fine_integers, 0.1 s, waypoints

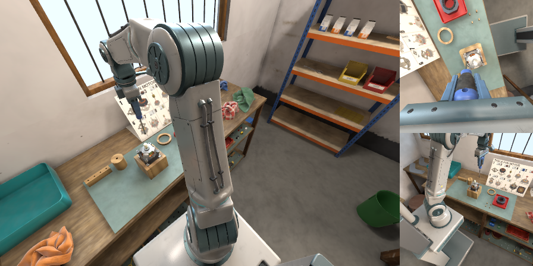R 543 -32 366, 0 0 -100, -99 14 0, 31. Base. Camera -14 99 781, 53 -43 -73, -63 -77 0
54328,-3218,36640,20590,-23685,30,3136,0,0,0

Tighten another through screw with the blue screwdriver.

55012,-3649,35431,25703,-18164,18,2135,8,-2,1
